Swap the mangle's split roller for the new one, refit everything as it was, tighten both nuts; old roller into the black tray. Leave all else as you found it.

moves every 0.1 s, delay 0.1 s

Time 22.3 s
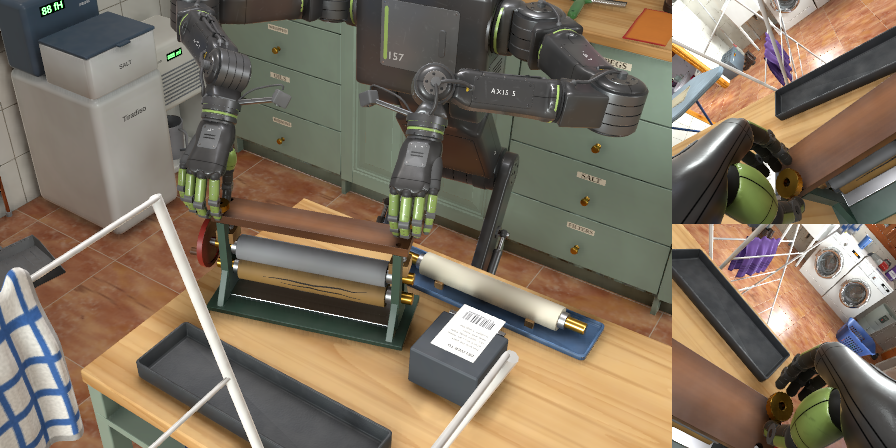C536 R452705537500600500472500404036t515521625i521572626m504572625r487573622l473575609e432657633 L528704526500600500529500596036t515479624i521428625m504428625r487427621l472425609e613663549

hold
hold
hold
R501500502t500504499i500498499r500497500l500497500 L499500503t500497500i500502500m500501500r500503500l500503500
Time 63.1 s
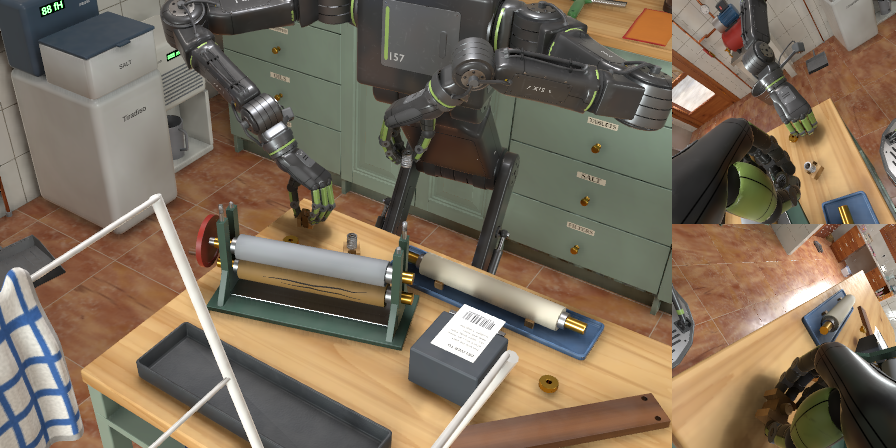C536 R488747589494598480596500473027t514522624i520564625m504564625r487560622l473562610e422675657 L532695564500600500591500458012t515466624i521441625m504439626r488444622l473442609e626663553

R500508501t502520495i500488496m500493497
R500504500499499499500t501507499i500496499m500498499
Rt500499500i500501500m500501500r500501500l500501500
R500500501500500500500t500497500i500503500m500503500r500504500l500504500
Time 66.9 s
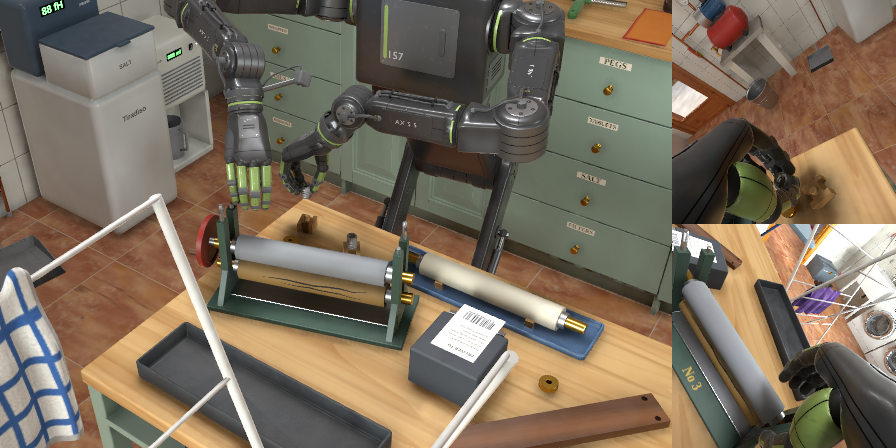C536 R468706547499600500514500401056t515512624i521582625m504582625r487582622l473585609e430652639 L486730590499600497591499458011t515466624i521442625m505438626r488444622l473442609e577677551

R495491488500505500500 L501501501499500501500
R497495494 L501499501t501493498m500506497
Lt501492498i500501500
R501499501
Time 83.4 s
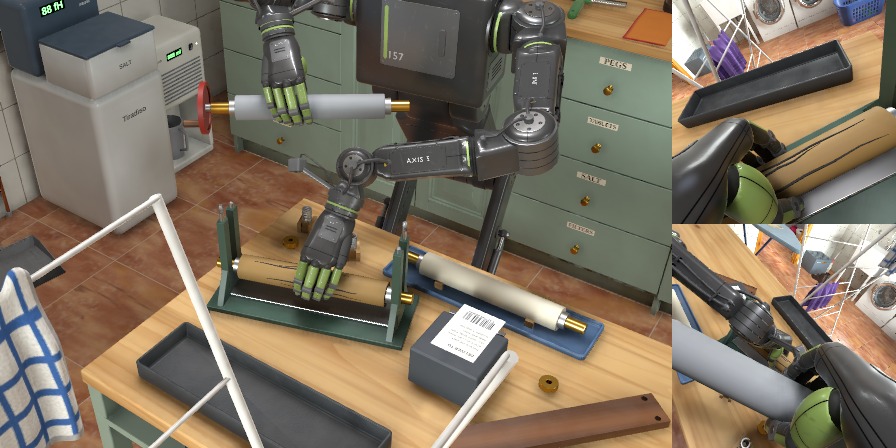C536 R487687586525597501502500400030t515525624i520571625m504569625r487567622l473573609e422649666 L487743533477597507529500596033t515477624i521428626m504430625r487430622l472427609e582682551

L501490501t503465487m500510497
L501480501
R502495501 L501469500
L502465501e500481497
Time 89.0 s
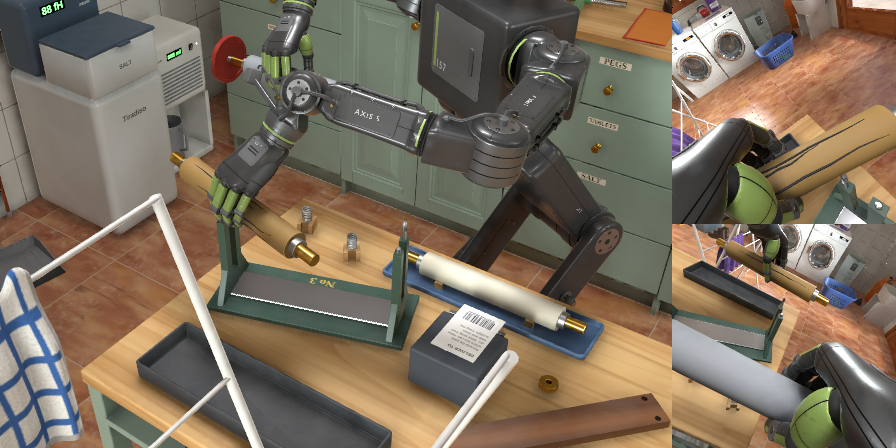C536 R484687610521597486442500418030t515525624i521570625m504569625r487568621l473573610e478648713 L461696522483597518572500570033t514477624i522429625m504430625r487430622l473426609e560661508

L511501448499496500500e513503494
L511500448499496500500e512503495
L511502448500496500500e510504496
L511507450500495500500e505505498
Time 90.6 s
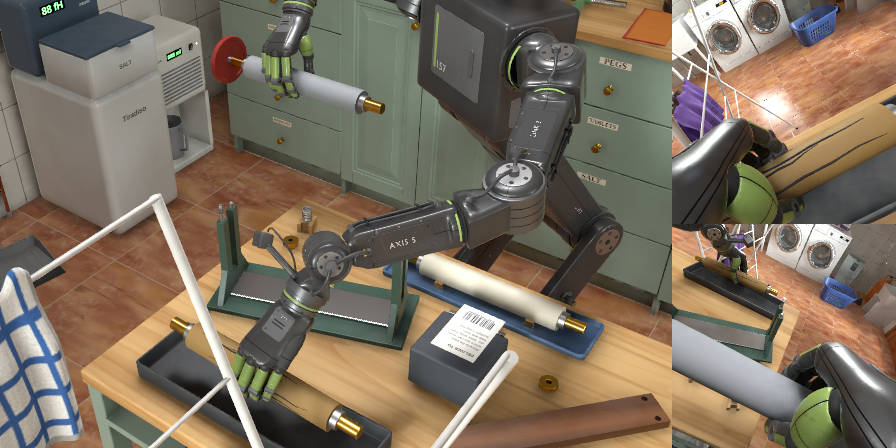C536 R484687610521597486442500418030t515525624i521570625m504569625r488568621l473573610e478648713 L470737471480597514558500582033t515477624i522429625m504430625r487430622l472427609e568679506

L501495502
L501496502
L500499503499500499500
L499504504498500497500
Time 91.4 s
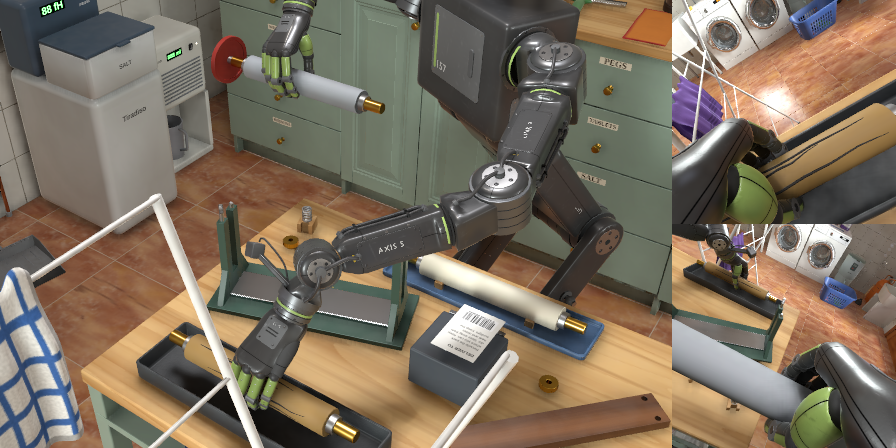C536 R484687610521597486442500418030t515525624i521570625m504569625r487568621l473573610e478648713 L469744472485598512558499582033t515477624i522429625m504430625r487430622l472427609e564681508

L502512501
L502510501t501471491i499516496m500507498r500504499
L501505502t500490498i499505499m500502499r500501500l500501500
Lt500501500i500499500m500499500r500499500l500499500
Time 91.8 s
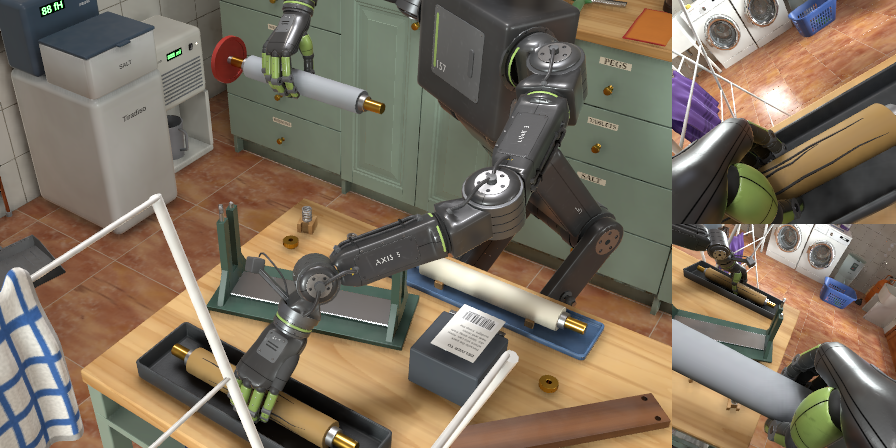C536 R484687609521597486442500418030t515525624i521570625m504569625r488568621l473573610e478648713 L469751472486598512557498582033t515478624i522429625m504430625r487430622l472427609e562684510

Lt500503500i501497500m500497500r500497500l500496500
Lt500504500i501495500m500495500r500495500l500495500
L502496501t500507500i500491500m500491500r500491499l500493500
Rt503531489l500498499 Lt501507500i499492500m500492500
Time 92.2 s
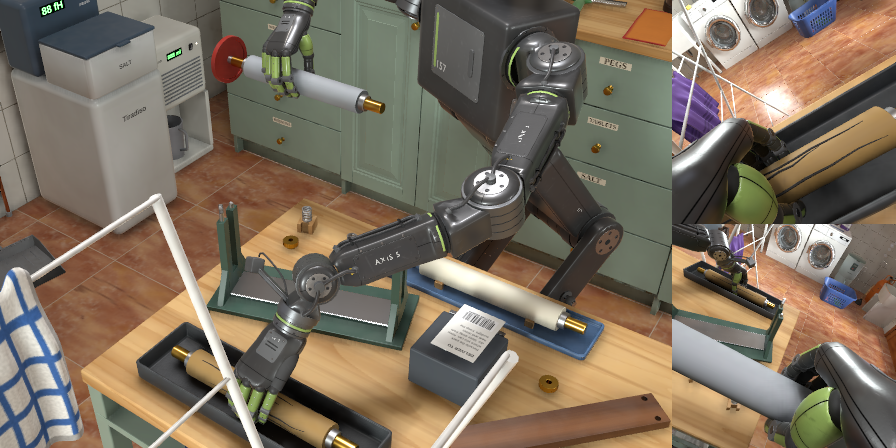C536 R484687610520597486442500418030t515525624i521570625m504569625r488568621l473573610e478648713 L469750472485598512558499582046t515484625i522423626m504424625r487424622l472421609e562684510

Lt500503500i499498500m500497500r500496500
Lt500499500
Rl501497500 L501499501
L502497501
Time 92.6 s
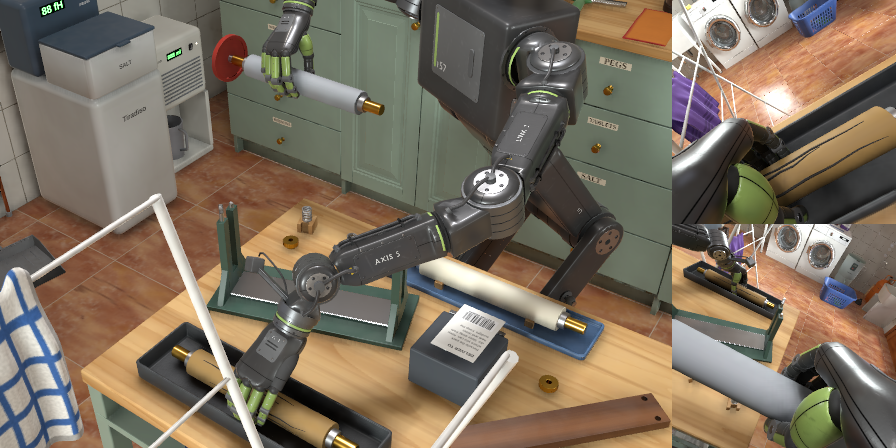C536 R484687610521597486442500418030t516525624i521570625m504568625r488567621l473572609e478648713 L469750472486598512557499582051t515486625i521420626m504420625r487420622l472418609e561684510

L502496501
L502496501
L501497501
hold
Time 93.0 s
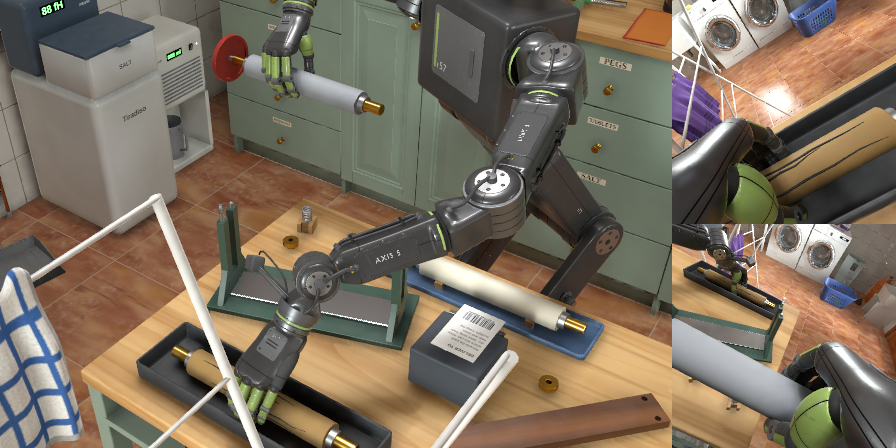C536 R484687610521597486442500418030t516525624i521570625m504568625r488567621l473572609e478648713 L469749472486598512557499582051t515486625i521420626m504420625r487420622l472418609e562684510

hold
L501498501
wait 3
L501499502
hold
hold
L501498501
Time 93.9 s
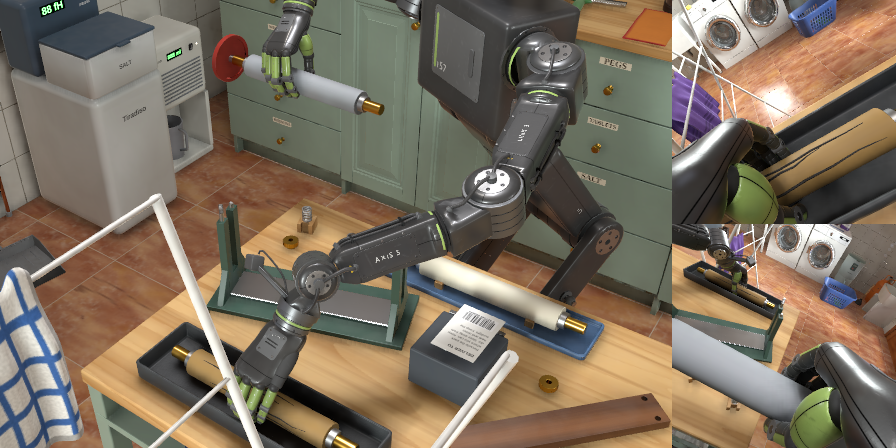C536 R484687610521597486442500418030t516525624i521570625m504568625r488567621l473572609e478648713 L469749473486598512557499582051t515486625i521420626m504420625r487420622l472418609e562684510

hold
Rt501531489 L501495501
L501490501
L502480501e503490497
L502468501e504484495
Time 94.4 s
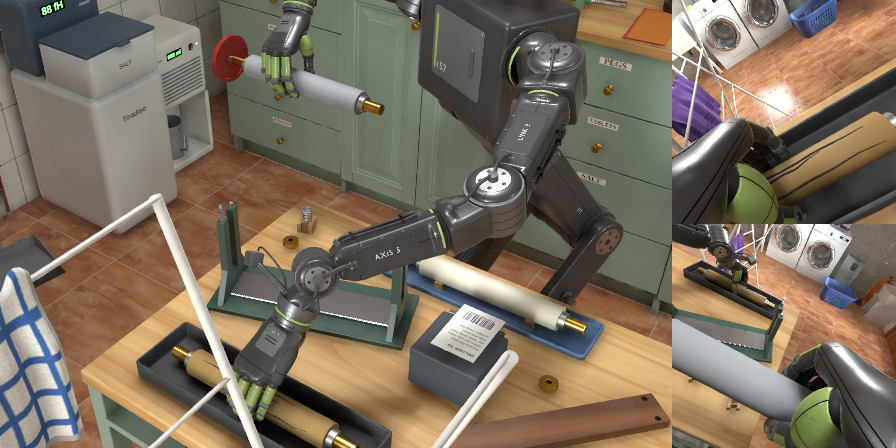C536 R484687610521597486442500418030t516525624i521570625m504568625r488567621l473572609e478648713 L469745473486598512558499582051t515486625i521420626m504420625r487420622l472418609e563682509

L501461500e502481495
L501459501
L501464501
L501475501
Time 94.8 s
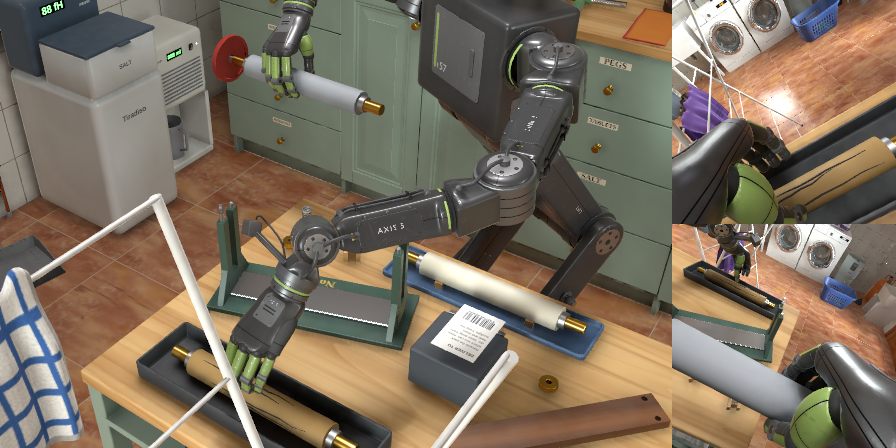C536 R484687610521597486442500418030t516525624i521570625m504568625r488567621l473572609e478648713 L469731473486598511557499582051t515486625i521420626m504420625r487420622l472418609e564676507

L501487501
hold
hold
L502499501
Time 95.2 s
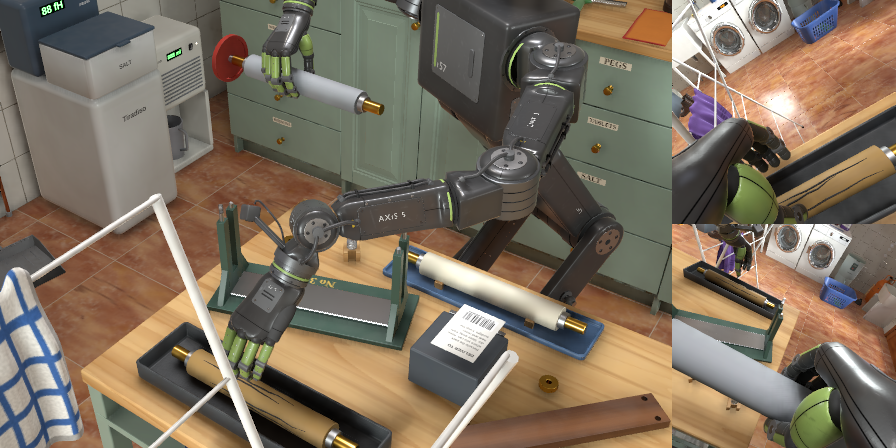C536 R484687610521597486442500418030t516525624i521570625m504568625r488567621l473572609e478648713 L469726473486598511558499582051t515486625i521420626m504420625r487420622l472418609e565673506

hold
hold
B500499503
B500495512
B500489525
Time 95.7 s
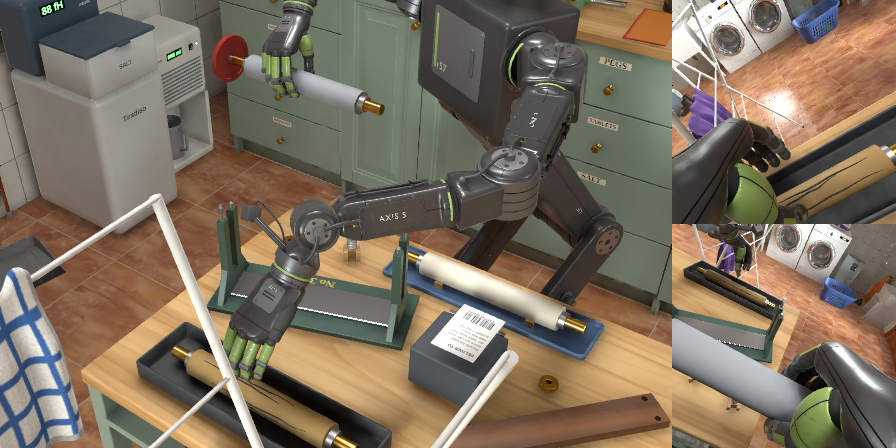C536 R484687609521597486443500418030t516525624i521570625m504568625r488567621l473572609e477648712 L470726472486598511557499582051t515486625i521420626m504420625r487420622l472418609e566673507

Rt500531489 B499483538
B499477549
B500473559
B500470567
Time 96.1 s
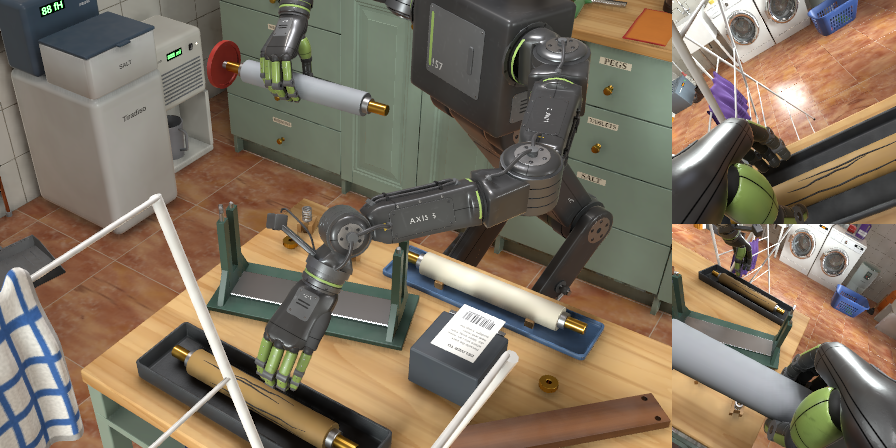C536 R484687605522597488451500413030t516525624i521570625m504568625r488567621l473572609e467648708 L484726467485598510548499587051t515486625i521420626m504420625r487420622l472418609e575673511

B500468573
B501466576
B501466576
B500467574
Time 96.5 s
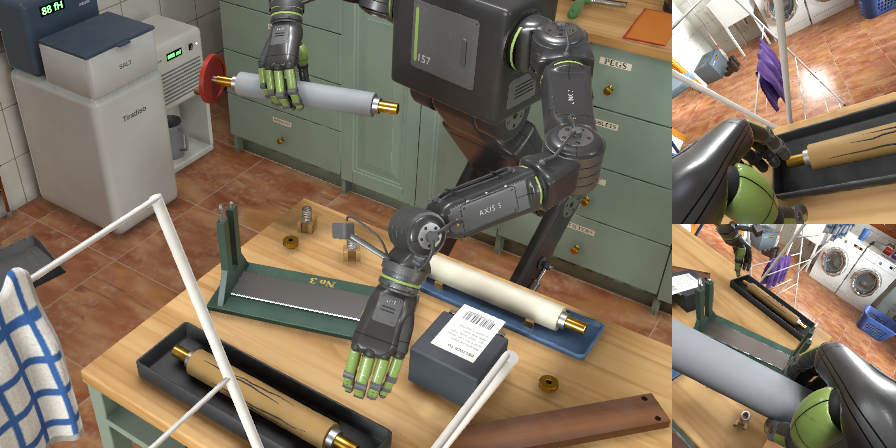C536 R485687597524597493471500404030t516525624i521570625m504568625r488567621l473572609e447648694 L514726463483598506529499596051t515486625i521420626m504420625r487420622l472418609e594673525

B500468570
B500471563
B500475556
B500480545
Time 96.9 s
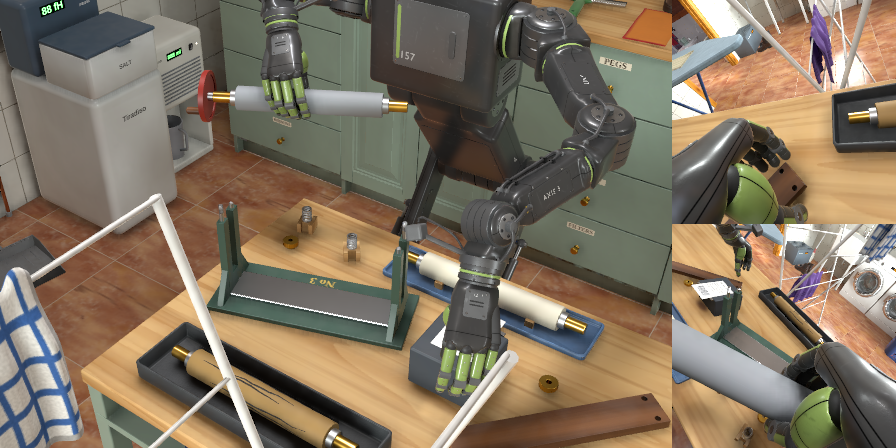C536 R487687589525597499494500400030t515525624i521570625m504568625r488567621l473572609e427648672 L546726465482598502506499600051t515486625i521420626m504420625r487420622l472418609e612673545

B500485534
B500491520
B500497508
hold
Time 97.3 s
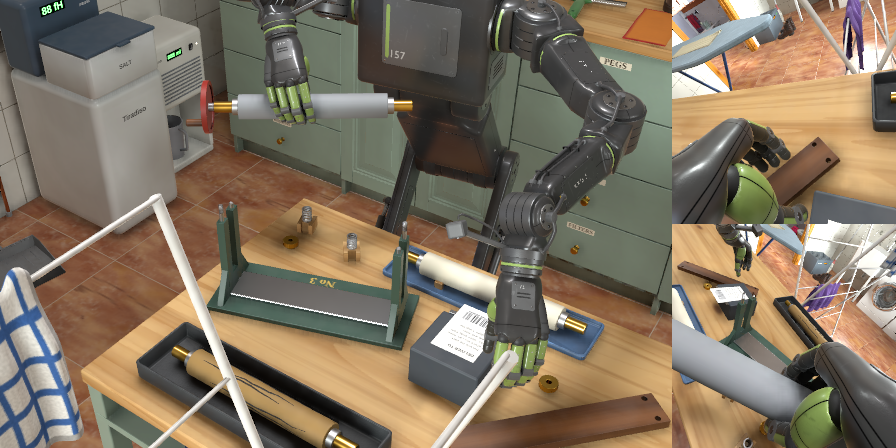C536 R488687586525597501503500400030t515525624i521570625m504568625r488567621l473572609e422648665 L559726467482598501497499600051t515486625i521420626m504420625r487420622l472418609e616673552

hold
hold
hold
L500497502t500501500i500499500m500499500r500499500l500499500
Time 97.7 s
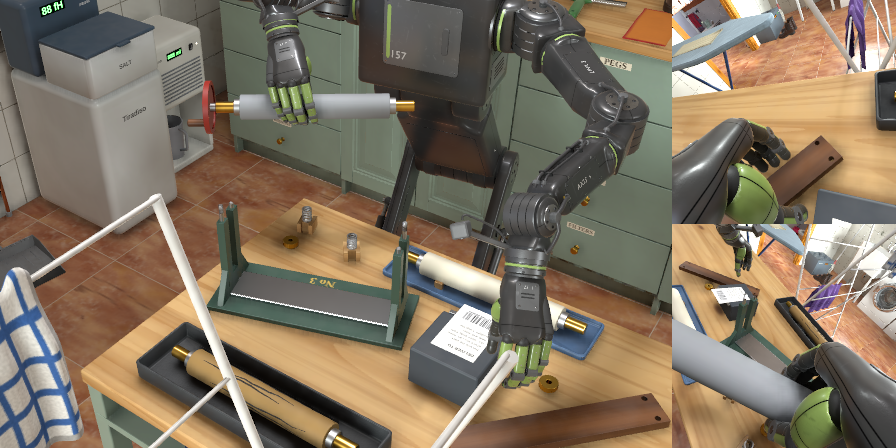C536 R489687586525597501503500400030t515525624i521570625m504568625r488567621l473572609e423648665 L559726467482598501497499600051t515486625i521420626m504420625r487420622l472418609e616673552

L500494503t500503500i500497500m500497500r500497500l500497500
L501490506500501500500
L503492514500504501500
L504496525500507501500
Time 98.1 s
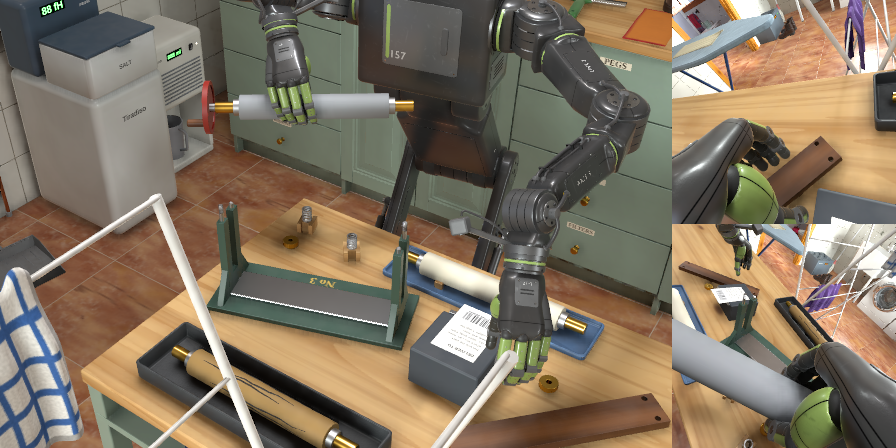C536 R489687586525597501503500400030t515525624i521570625m504568625r488567621l473572609e423648665 L559724469482598501498499600056t515488625i521418626m504418625r487417622l472415609e619672552

L506501538500510501500
L507504548500512502500
L507506552500513502500
L507507553501514501500e537499520
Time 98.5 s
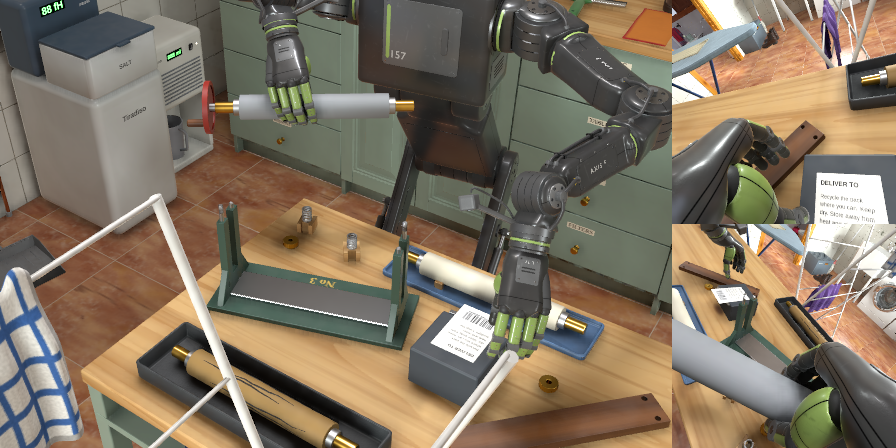C536 R489687586525597501503500400030t515525624i521570625m504568625r488567621l473572609e422648665 L561724483481598503511500599056t515489625i521418626m504418625r487417622l472415609e632673557

L507507554501514501500e533498520
L507507554501514502500e531498521
L507507554502514502500e528497521
L507507554502514502500
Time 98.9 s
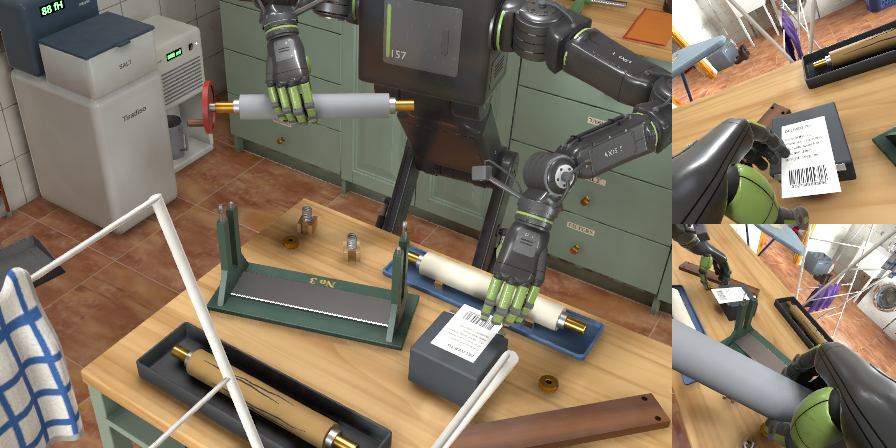C536 R489687586525597501503500400030t515525624i521570625m504568625r488567621l473572609e422648665 L564728506480598506531500595056t515489625i521418626m504418625r487417622l472415609e647673566

L507507553501514502500
L507507551501513501500
L505508544501511501500
L504509534501509501500
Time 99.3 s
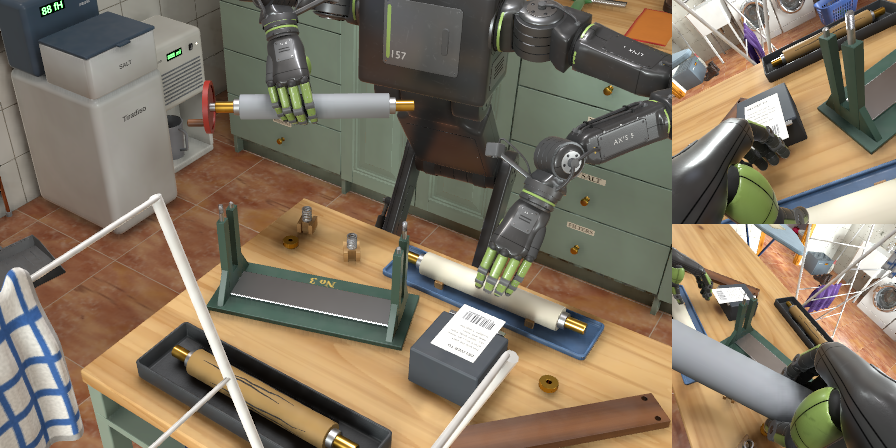C536 R489687586525597501503500400030t515525624i521570625m504568625r488567621l473572609e423649665 L567731528479597511549500587056t515489625i521418626m504418625r487417622l472415609e657671576

L503510520501506501500
L501510509501503500500
L500507504
hold
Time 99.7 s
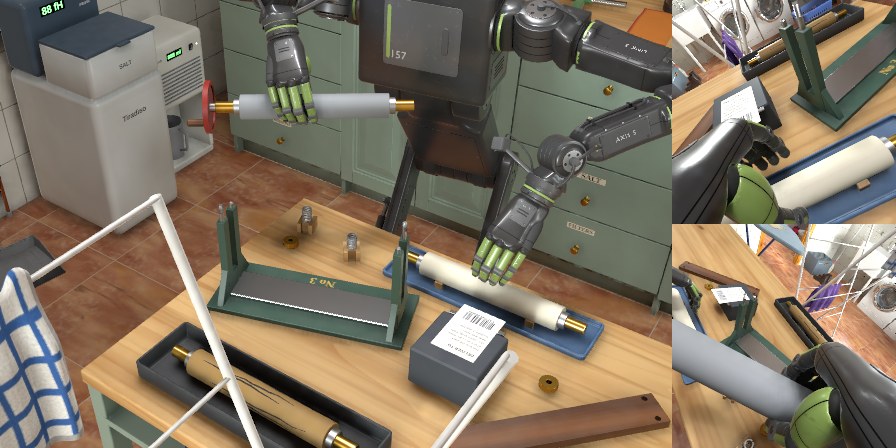C536 R489687586525597501503500400030t515525624i521570625m504568625r488567621l473572609e423649665 L568736538480597514557500582056t515489625i521418626m504418625r487417622l472415609e660672580

hold
hold
L499503499499500501500
L498509498499499502500
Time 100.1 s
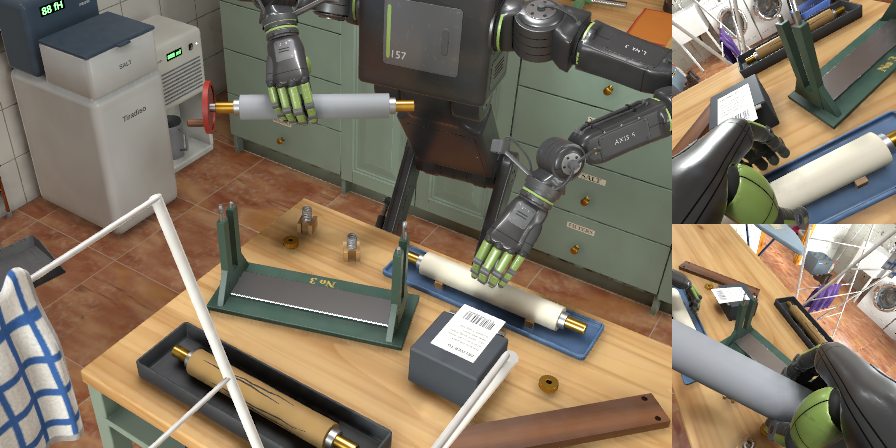C536 R489687586525597501503500400030t515525624i521570625m504568625r488567621l473572609e423649665 L568736538480597514557500582056t515489625i521418626m504418625r487417622l472415609e660672580

L498514499
L499518500
L499519501
L500519501t500494500i500506500m500506500r500506500l500506500
